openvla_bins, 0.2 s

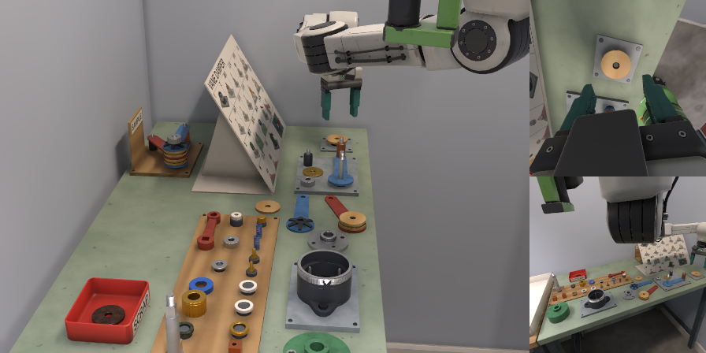R 195 -166 1826, 0 90 43, 95 -13 27, 67. Base. Camera 1603, 0 -90 -44

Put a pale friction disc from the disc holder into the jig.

130 144 140 128 129 128 183 128 128 128
